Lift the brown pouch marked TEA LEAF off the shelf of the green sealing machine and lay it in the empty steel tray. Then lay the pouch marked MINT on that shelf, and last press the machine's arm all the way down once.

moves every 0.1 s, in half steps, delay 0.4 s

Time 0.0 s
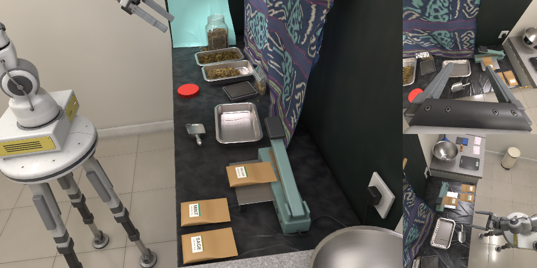C539 R469578480576563488485500401080e347510454

hold
R503506497
R507516490501498502500
R516534478500498504500
R528554464500496509500
R536572453500494511500
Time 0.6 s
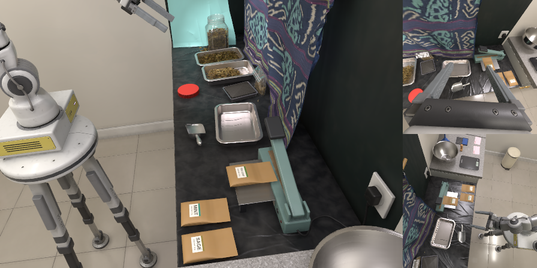C539 R469578480576563488485500401080e347510454

R539582445500494511500
R540586443500494511500
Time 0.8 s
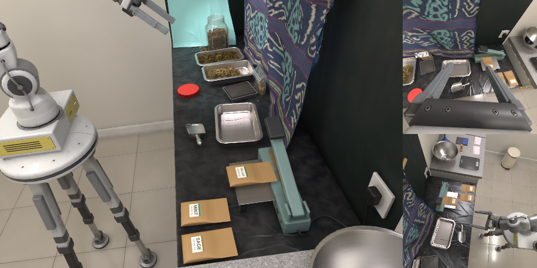C539 R470581478576564489486499401080e349509455

R542586442500494511500
R542586442500494511500
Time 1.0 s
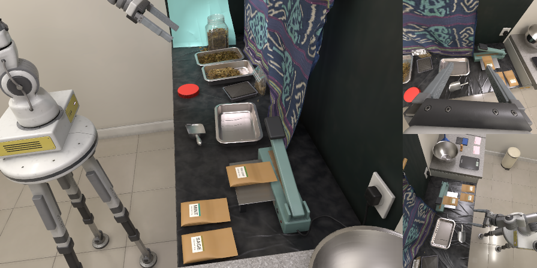C539 R473586475574567490487499401080e351509456

R542586442501494513500
R543584444501494513500
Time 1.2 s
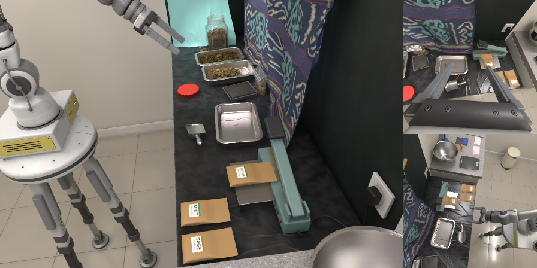C539 R477595469572569491490499401080e357510458

R542584442500494511500
R542586442500492511500
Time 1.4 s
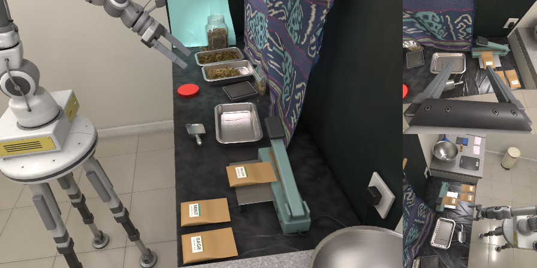C539 R483606462568573493492498400080e369511460

R542586442500492511500e585544421
R541586440500494511500e579552412
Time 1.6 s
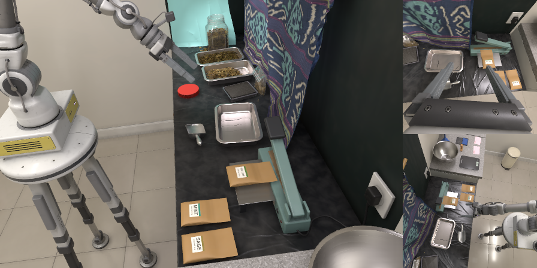C539 R486612458566575495494499400080e373512460

R542586442500494511500e574560415
R542586442501494513500
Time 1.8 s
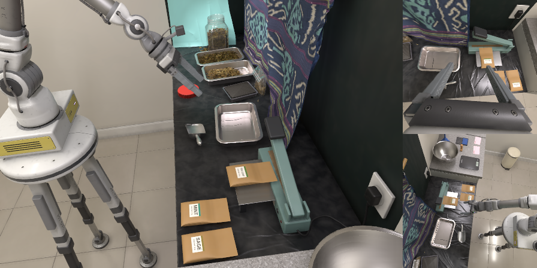C539 R491623451562578497497498400080e387517452

R542586442501494513500e560576408
R541584440500494511500e553584407
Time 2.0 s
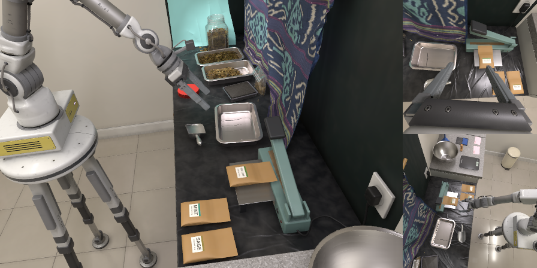C539 R496632445559581498499498400080e395522443

R541586440500494511500
R539582445500494511500e539598415
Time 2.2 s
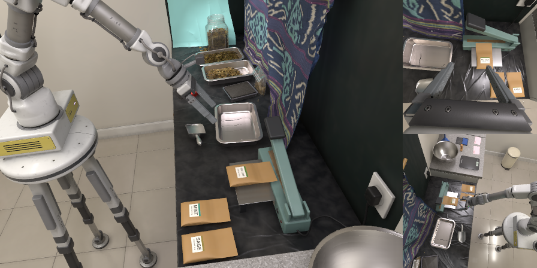C539 R499638440556583499501498400080e399526439

R536576449500494509500e531598423
R530558458501496506500e519584439
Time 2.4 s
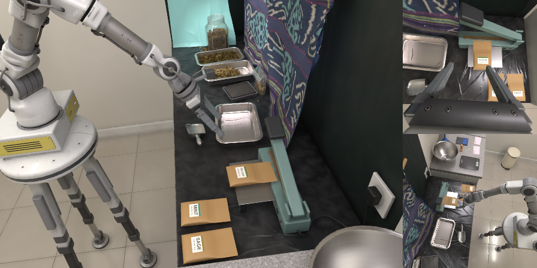C539 R503647434552585501503499400080e405533430

R520540471500496504500e512560462
R511522486
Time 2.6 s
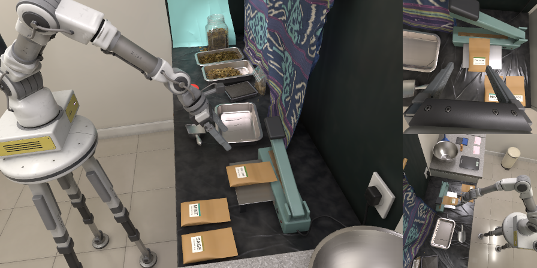C539 R508658427548588502506499400080e412548416

hold
hold
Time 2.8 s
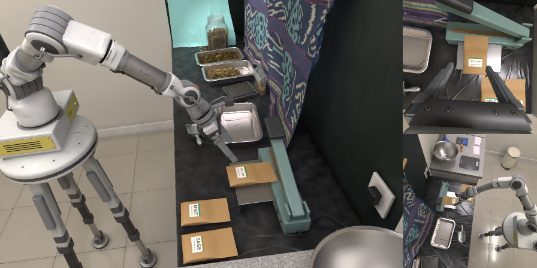C539 R511664423546589503507500400080e415557409

hold
R504512498
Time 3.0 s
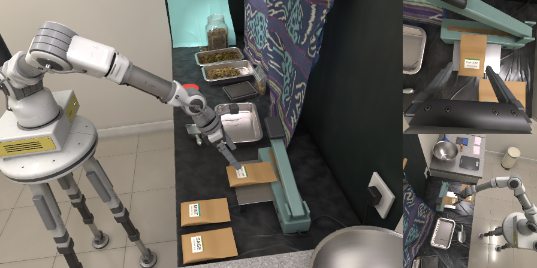C539 R513667421545589504509500400080e415560408

R511524495
R519546494
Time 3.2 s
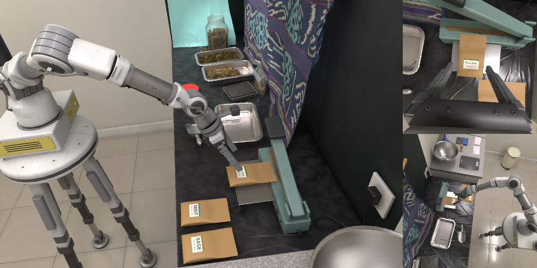C539 R513667421545589504509500400080e415561407

R523558492
R517562495
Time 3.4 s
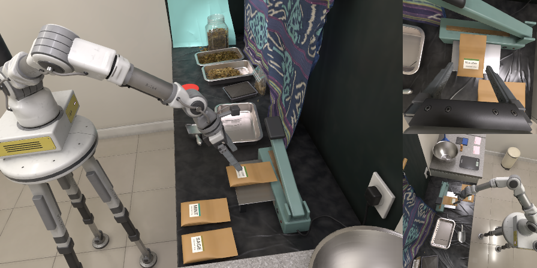C539 R513667421545589503509500400080e415561407

R509552496
R502540499
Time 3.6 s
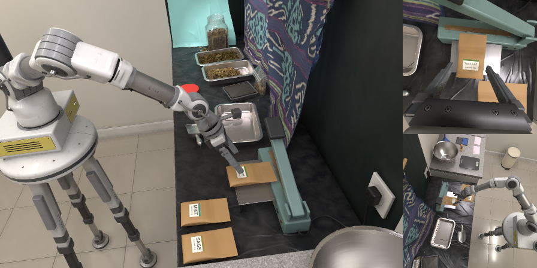C539 R514670420545589504508500400080e417563407

R500530500
R500516500
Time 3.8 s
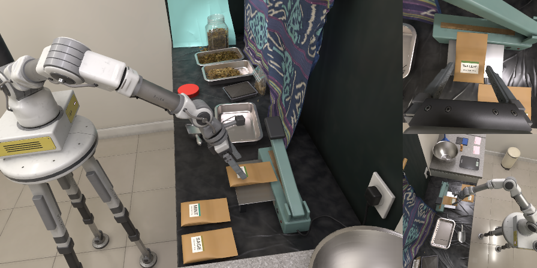C539 R517678419544590504509500400080e420571407

R500506500
hold
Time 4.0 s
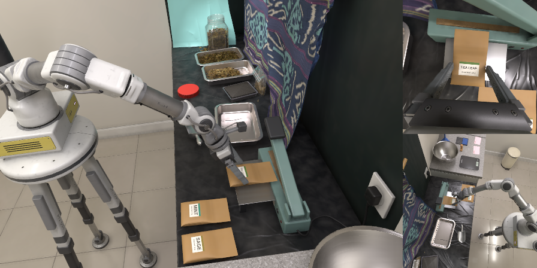C539 R517683419545589504509500400080e422574408

R500500500500500500490
R500502500500500500490
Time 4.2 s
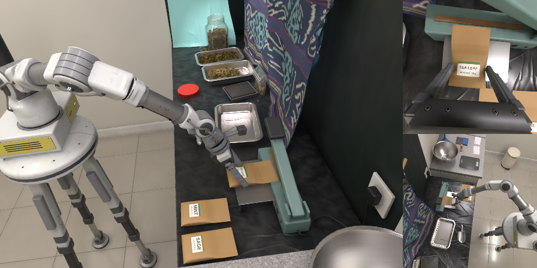C539 R517685419545589504509500400080e422575408

R500500500500500500490
R500502500501500502490
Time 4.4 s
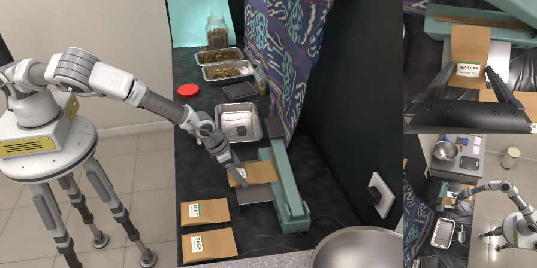C539 R517685419545589504509500400080e422575408

R500500500501500502490
R499502498500500500490
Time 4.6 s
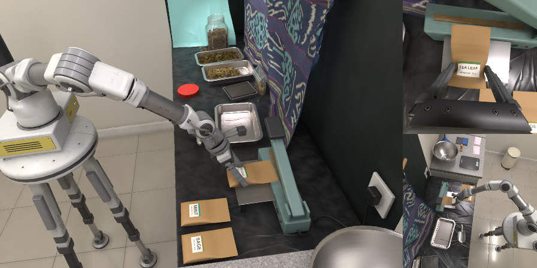C539 R517685419545589504509500400070e422575408

R500500500500500500490
R500500500500500500490
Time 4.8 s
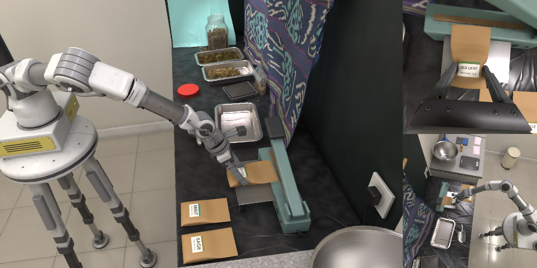C539 R517685419545589504509500400060e422575408

R500500500500500500490
R500500500500500500496
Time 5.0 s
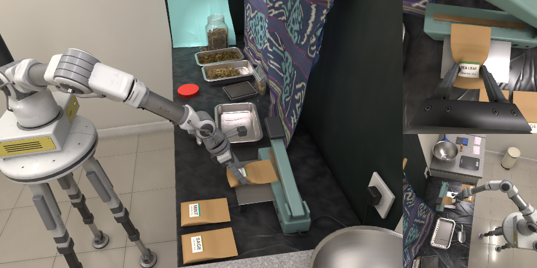C539 R517685419544590504509500400051e422575407

R500500500500500500504
R493494499
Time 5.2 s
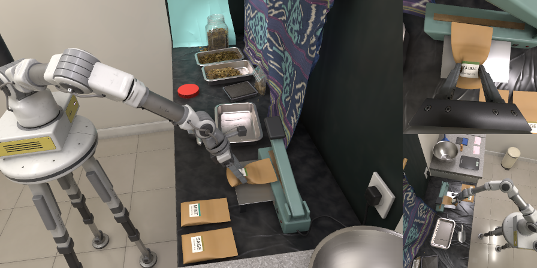C539 R517685419544590504508500400041e422575407

R482484499
R466468497
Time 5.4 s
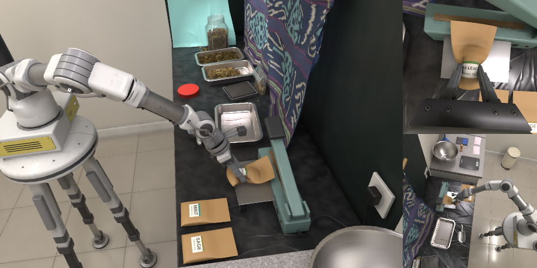C539 R517685419544590504509500400037e422575407

R455454496
R446442496
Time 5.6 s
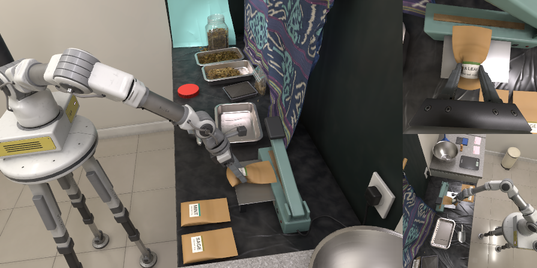C539 R517684419544590504509500400039e422575407

R447442495
R460456498
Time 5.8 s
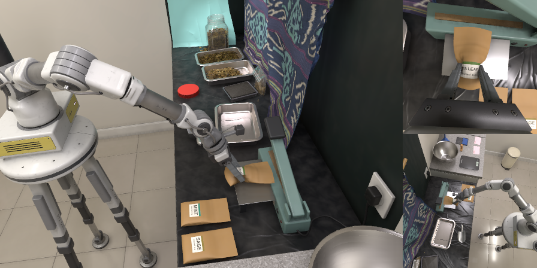C539 R515683419544589504509500400039e421573407

R473472499
R489488500
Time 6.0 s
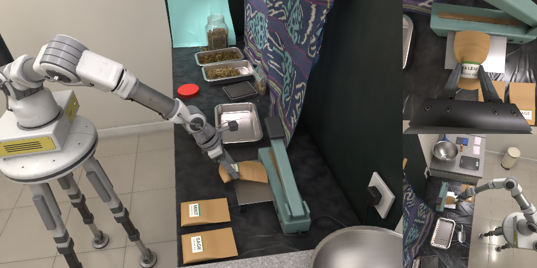C539 R510677419545589504508500400039e418567407

R496496500
R500500500
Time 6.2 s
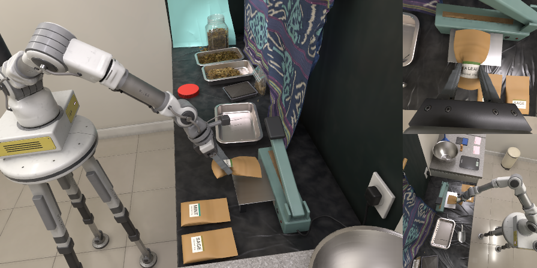C539 R504671418545589504508500400039e412557406

hold
hold
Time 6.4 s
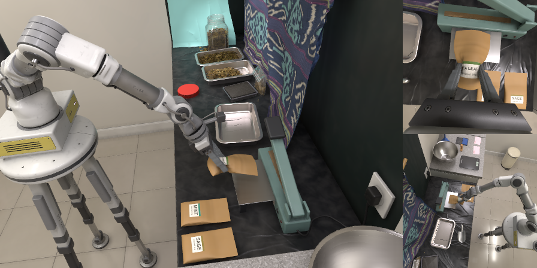C539 R502669418545589504508500400039e411556406

hold
hold
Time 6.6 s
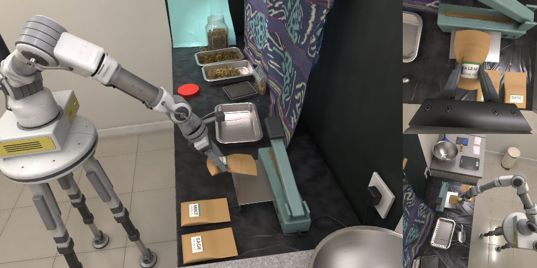C539 R502669418544590504508500400039e411555406

hold
hold
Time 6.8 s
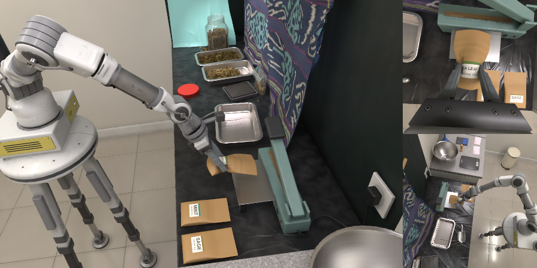C539 R502669418544590504508500400039e411555406

hold
hold
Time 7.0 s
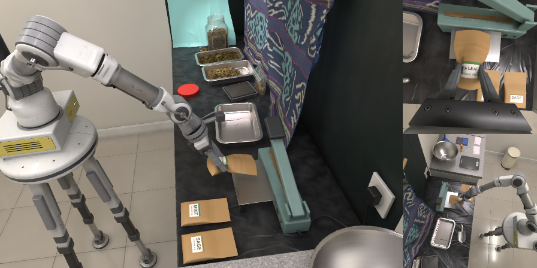C539 R502669418544590504509500400039e411556406

hold
hold
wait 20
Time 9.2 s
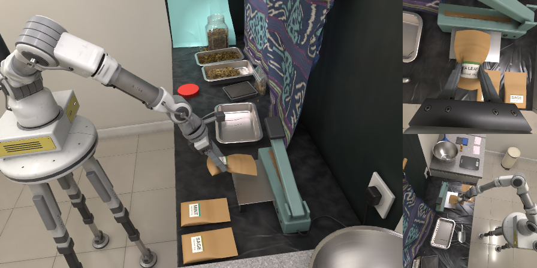C539 R502669418544590504509500400039e411556406

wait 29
R501500502
R501500508500504500500
R504500520501508497500
R509500540503518497500
R511502554504526494500
R515502568506532493500
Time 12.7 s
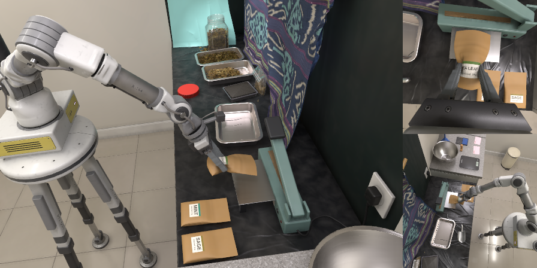C539 R502669418544590504508500400039e411555407

R513502575508536492500
R516500576508538492500
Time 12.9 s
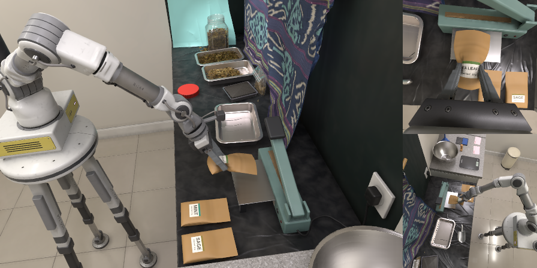C539 R503669420545589503506500400039e412554409

R517498578508540492500
R516498576506538493500
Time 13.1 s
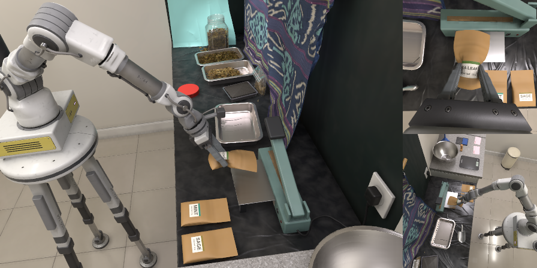C539 R504669425547588501497502400039e416551418

R516500576506538493500
R517500578505538491500
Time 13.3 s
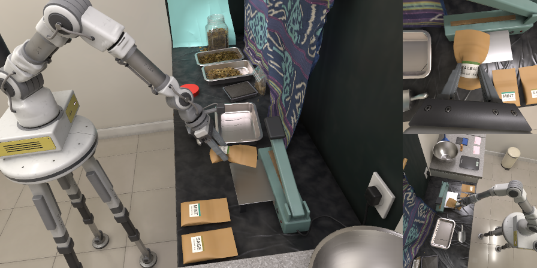C539 R505670432549587497486505401039e420548433

R514502577505538491500
R513502579506538493500
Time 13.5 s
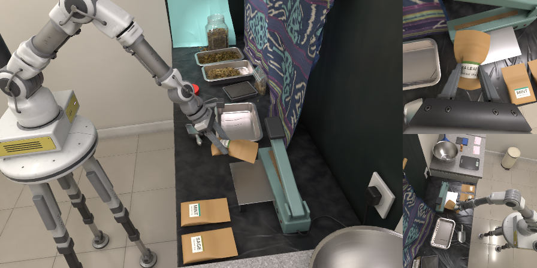C539 R507670440551586493473508404039e423547450

R515502579508536492500
R514502577508536492500
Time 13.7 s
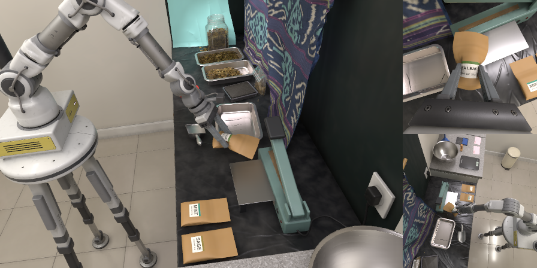C539 R508670448551585488461511409039e424548464

R512502578506536493500
R513502575506538493500e484540577
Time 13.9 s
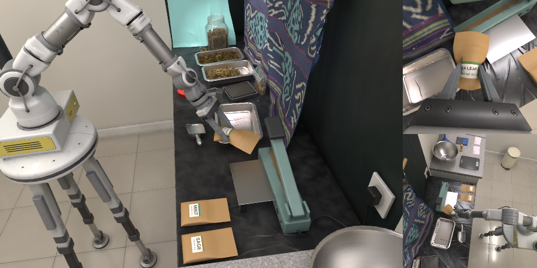C539 R510670456552584483449515415039e423550476

R514502577507538490500e486546572
R512502578507538490500e487548565
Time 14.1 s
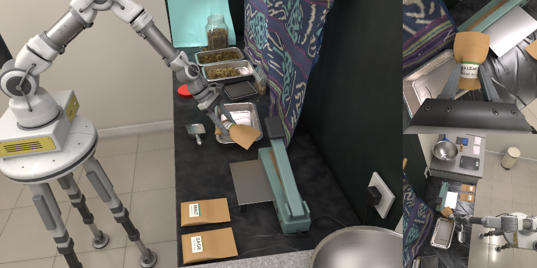C539 R512670466552583478437519425039e422555489

R513502575508538492500
R512502578508536492500
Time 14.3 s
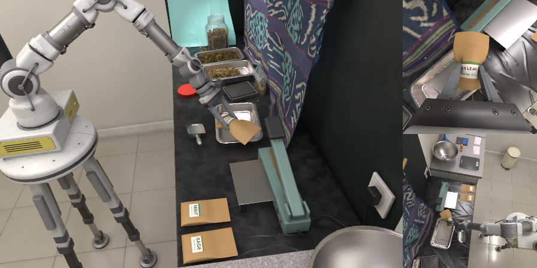C539 R513670471551582474430521432039e421556492

R513504575506536493500
R513514573506536493500
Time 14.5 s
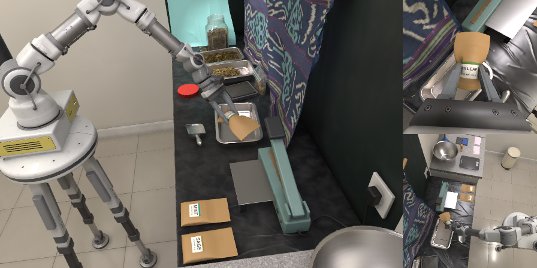C539 R515670481549581468421526445039e419563503

R511530565506532493500
R507558541504520494500
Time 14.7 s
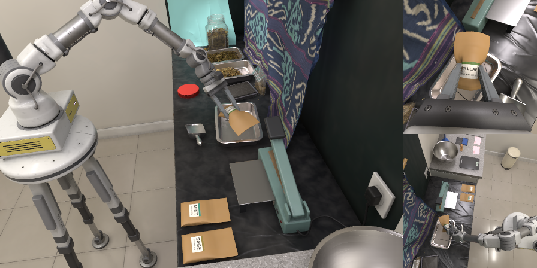C539 R516670487547581465416529454039e419566505

R505578515
R502580499500502500500
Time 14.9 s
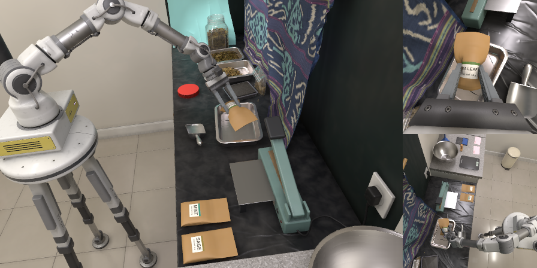C539 R517671495544581461412532465039e419571509

R499564503
R499546507
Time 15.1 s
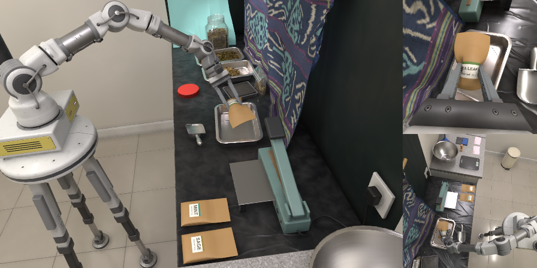C539 R518674503541581457409535479039e420583512

R499532507502500499540
R500516504500500500540
